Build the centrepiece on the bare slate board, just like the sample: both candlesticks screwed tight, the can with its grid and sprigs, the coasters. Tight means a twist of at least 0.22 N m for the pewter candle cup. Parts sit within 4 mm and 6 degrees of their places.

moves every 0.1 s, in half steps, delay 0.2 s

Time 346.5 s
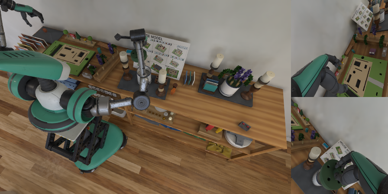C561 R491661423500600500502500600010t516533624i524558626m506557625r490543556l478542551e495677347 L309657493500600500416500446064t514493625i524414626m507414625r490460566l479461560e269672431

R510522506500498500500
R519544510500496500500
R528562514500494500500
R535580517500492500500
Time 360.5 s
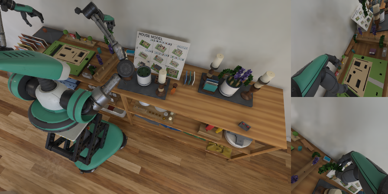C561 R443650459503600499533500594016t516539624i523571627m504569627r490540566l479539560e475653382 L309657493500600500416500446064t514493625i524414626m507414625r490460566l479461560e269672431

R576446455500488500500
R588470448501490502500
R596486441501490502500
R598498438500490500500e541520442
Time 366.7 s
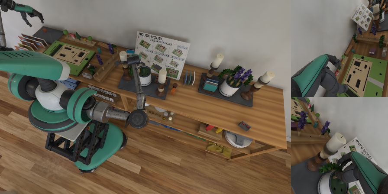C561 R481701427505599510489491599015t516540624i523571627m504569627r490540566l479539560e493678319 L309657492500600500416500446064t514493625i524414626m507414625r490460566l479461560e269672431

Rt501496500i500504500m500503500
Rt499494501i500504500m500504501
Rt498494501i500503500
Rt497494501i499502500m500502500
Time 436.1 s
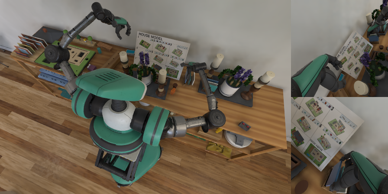C561 R581724429489599502515500599056t515498625i515595627m506544568r490541560l478540555e592687321 L469651447501600503424503435038t515479624i524427625m506426625r490460566l478461559e380644402

R481478467501464511500t501519501i501482501m500501498l500500499
R471486477501462511500t501520501i501482501m500501498r500501498l500500499
R462492489501460511500
R453496499500460512500
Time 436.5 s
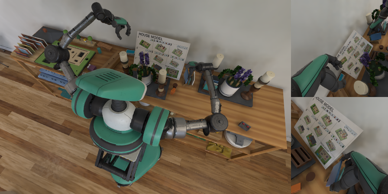C561 R578716422483599501494498600055t515499625i515593627m506544565r490542558l478541553e592686316 L469652446501600503424503435038t515479624i524427625m506426625r490460566l478461559e380644402

R448498506500462512500
R448500509500462512500e493508541
R448500509498460513500e490506547
R448498509497460511500
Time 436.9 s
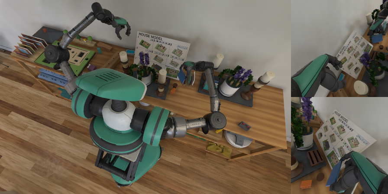C561 R569715422476597496466495594055t515499625i515594626m506545564r490543557l478541552e592688320 L468652447501600503424503435038t515479624i524427625m506426625r490460566l478461559e380644402

R446498510497462511500
R449500511497462511500
R449500511496462509500
R446500510494462510500
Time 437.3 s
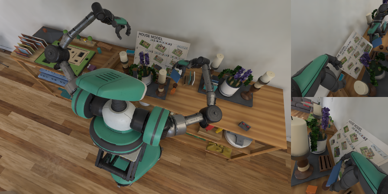C561 R557715423470594487442493581055t515499625i515594626m506545564r490543557l478541552e589689330 L469652447501600503424503435038t515479624i524427625m506426625r490460566l478461559e380645402

R446500510494460510500
R446500510493460508500
R446500510493462508500
R448502509492464507500
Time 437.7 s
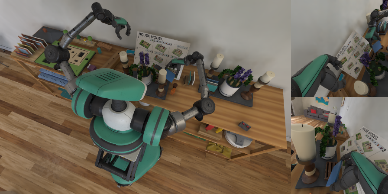C561 R546715425468591475422490562055t515499625i515594626m506545564r490543557l478541552e583692343 L468652447501600503424503435038t515479624i524427625m506426625r490460566l478461559e380645402

R457512508494470506500
R467520507495476503500
R481524504497486502500
R491520500498494501500
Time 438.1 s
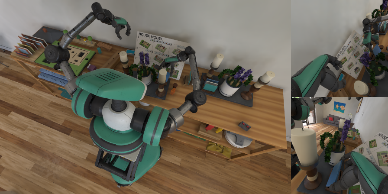C561 R536716427471588463409488541055t515499625i515594626m506545564r490543557l478541552e574692356 L468652447501600503424503435038t515479624i524427625m506426625r490460566l478461559e380645402

R499514498e500500500
Re503496498
hold
hold
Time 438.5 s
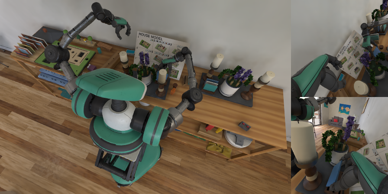C561 R533721427473587459407487534055t515499625i515594626m506545564r490543557l478541552e571693359 L468652447501600503424503435038t515479624i524427625m506426625r490460566l478461559e380645402

R498498501
R499500503
R499504503498500501500
R500506504
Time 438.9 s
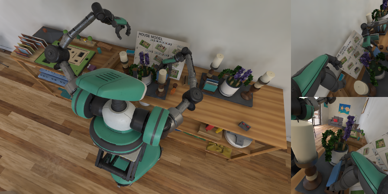C561 R534721427473587460407487535055t515499625i515594626m506545564r490543557l478541552e571693359 L468652447501600503424503435038t515479624i524427625m506426625r490460566l478461559e380645402

R501508506497500499500
R502508508
R500506509
R500504504504500500500
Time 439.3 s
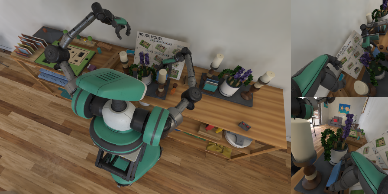C561 R534723428473587458407488535055t515499625i515594626m506545564r490543557l478541552e570693361 L468652447501600503424503435038t515479624i524427625m506426625r490460566l478461559e380645402

R499500494511500496500
R497498486518500495500
R496496484518500495500
R497498486516500496500
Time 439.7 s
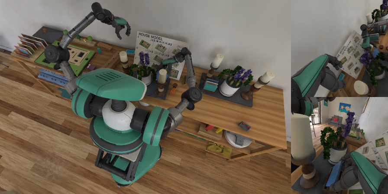C561 R534724429475589463407488534055t515499625i515594626m506545564r490543557l478541552e570693360 L468652447501600503424503435038t515479624i524427625m506426625r490460566l478461559e380645402

R497498486516500496500
R497498486516500496500
R497496486516500496500
R497498486516500496500
